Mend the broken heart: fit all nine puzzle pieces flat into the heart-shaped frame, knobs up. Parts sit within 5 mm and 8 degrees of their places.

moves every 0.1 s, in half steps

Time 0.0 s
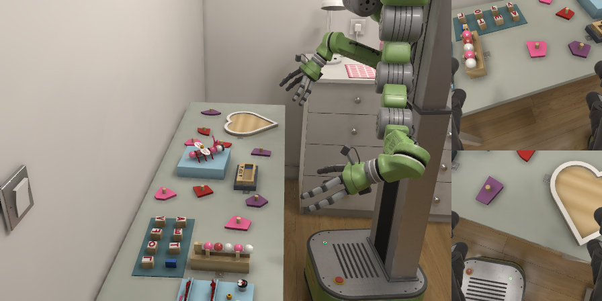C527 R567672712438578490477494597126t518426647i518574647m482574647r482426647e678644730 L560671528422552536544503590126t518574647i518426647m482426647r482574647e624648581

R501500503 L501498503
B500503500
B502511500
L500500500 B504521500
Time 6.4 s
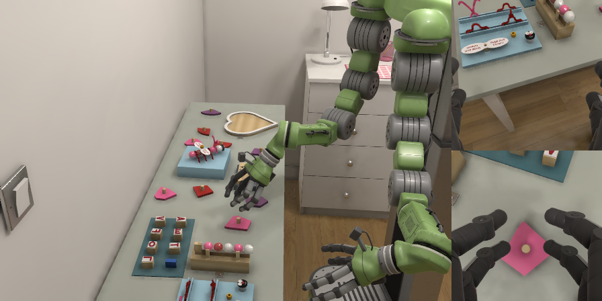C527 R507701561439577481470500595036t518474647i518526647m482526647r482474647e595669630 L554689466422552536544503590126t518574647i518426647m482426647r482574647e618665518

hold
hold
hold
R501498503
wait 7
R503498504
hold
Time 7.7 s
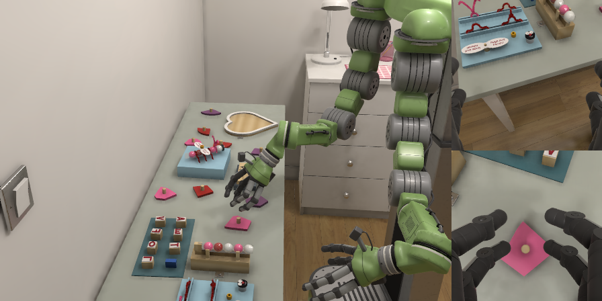C527 R507701561439577481470500595036t518474647i518526647m482526647r482474647e596669630 L553689465422552536544503590126t518574647i518426647m482426647r482574647e617665518

hold
hold
R502516501t500505500i500496500m500496500r500504500
R501534498t500503500i500494499m500494499r500505499
R503546499t500501500i500498500m500498500r500502500
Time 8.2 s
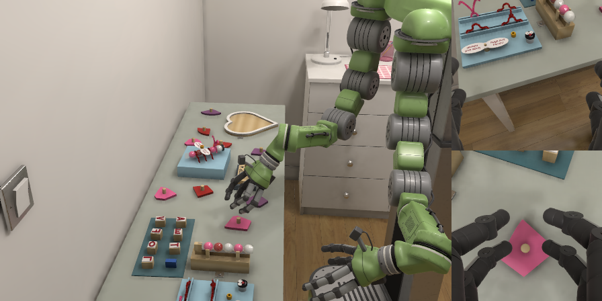C527 R507705561439577481470500595030t518477646i518523647m482523647r482477646e596669630 L553689465422552536544503590126t518574647i518426647m482426647r482574647e617665518

R503546499t500502499i500497499m500497499r500502499
R503544499t500506498i500493498m500493498r500507498
R502534501t500501500i500498500m500498500r500501500
R502520501t500503500i500495499m500495499r500505499
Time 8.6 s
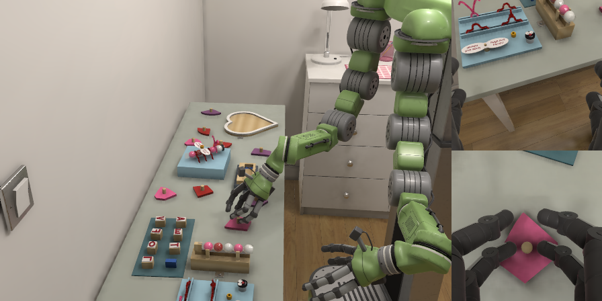C527 R507714561439577481470500595021t518480645i518518645m482518645r482481645e596671631 L553689465422552536544503590126t518574647i518426647m482426647r482574647e617665518

Rt500498501i500504501m500504501r500497501
R501498503
Rt500501501i500500501m500500501r500500501
Rt500504501i500497501m500497501r500503501
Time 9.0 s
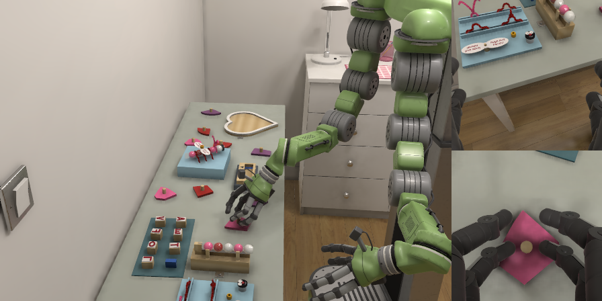C527 R507715561439577481470500595025t518479646i518520646m482520646r482480646e596671631 L553689465422552536544503590126t518574647i518426647m482426647r482574647e617665518

Ri500496500m500496500
R502498501t500505500i500495500m500495500r500504500
Rt500506500i500495500m500495500r500505500
Rt500506500i500495500m500495500r500505500
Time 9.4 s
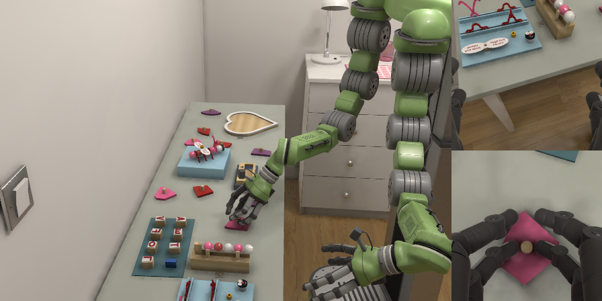C527 R507715561439577481470500595013t518486647i518515647m482515647r482484647e596671631 L553689465422552536544503590126t518574647i518426647m482426647r482574647e617665518

Rt500506500i500495500m500495500r500505500
Rt500506500i500495500m500495500r500505500
Rt500506500i500495500m500500499r500500499
Ri500495500m500500499r500500499
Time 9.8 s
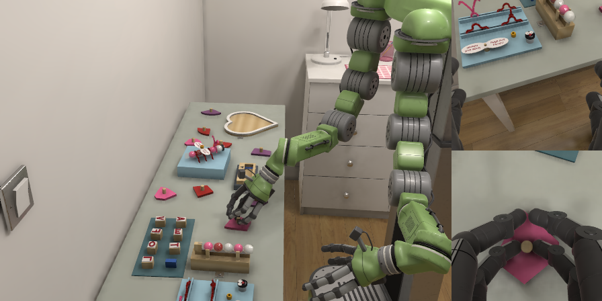C527 R507715561439577481470500595000t518493647i518509647m482513647r482486647e596671631 L553689465422552536544503590126t518574647i518426647m482426647r482574647e617665518

Rt500501500i500497500m500497499r500503499
Rt500504498i500495498m500492498r500508498
Rt500507496i500490495m500487496r500513496
Rt500505497i500493496m500490496r500510496
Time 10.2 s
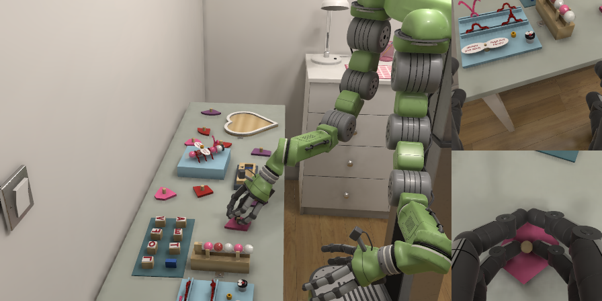C527 R507715561439577481470500595000t518495647i518507647m482512647r482487647e596671631 L553689465422552536544503590126t518574647i518426647m482426647r482574647e617665518

Rt500503499i500496498m500493498r500507498
R501494503t500503499
R501478503t500502499i500497499e498502499
R502456505i500497498e498500499
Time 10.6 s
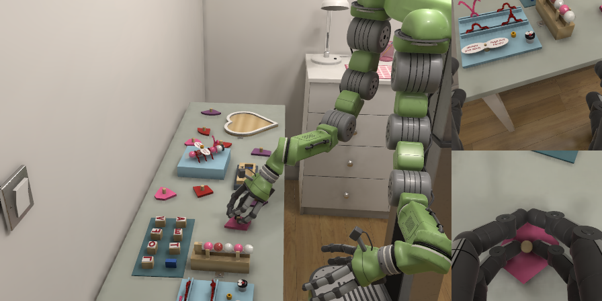C527 R507713561439577481470500595000t518495647i518508646m482512647r482487647e596671631 L553689465422552536544503590126t518574647i518426647m482426647r482574647e617666518

R505436527498498499500m500493497e505500513
R506430554498494499500e512504530
R509448584500488500500e523516550
R512470603500484500500r500507497
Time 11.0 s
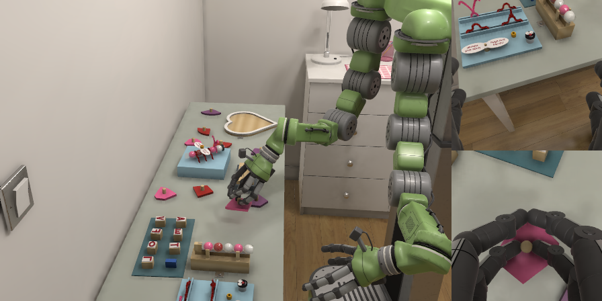C527 R508701570440576477465501594000t518495646i518508646m482512647r482487647e599673637 L553689465422552536544502590126t518574647i518426647m482426647r482574647e617666518

R514488612500482500500
R514494612500484500500
R514498612502484501500
R512498612503484499500
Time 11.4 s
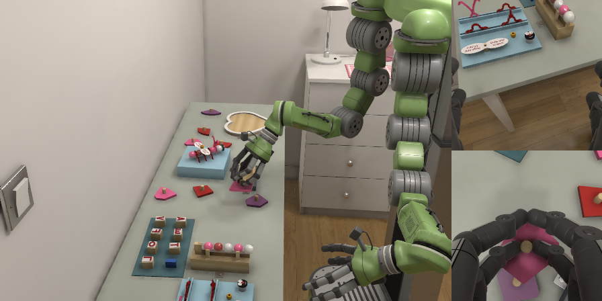C527 R511699593443576470454501589000t518495646i518508646m482512647r482487647e608677651 L553689466422552536544503590126t518574647i518426647m482426647r482574647e617666518

R512498612501484498500
R512498612500484500500
R514498612500486500500
R514498612500486500500
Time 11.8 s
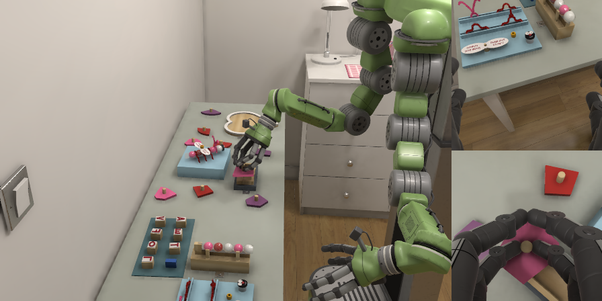C527 R514698616447576463444501583000t518495646i518508646m482512647r482487647e617677658 L553689465422552536544502590126t518574647i518426647m482426647r482574647e617666518

R512500612500484500500
R512500612502484501500
R512500612503484499500
R512502612501484498500e485500508
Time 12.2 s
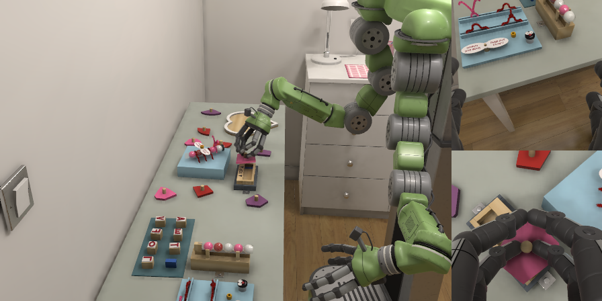C527 R516698639452576457434500575000t518495646i518508646m482512647r482487647e619677660 L553689465422552536544502590126t518574647i518426647m482426647r482574647e617666518

R512500612500484500500e474500512
R514502612501486498500e467496518
R512502612503486499500e461492526
R512502612503484499500e458490533
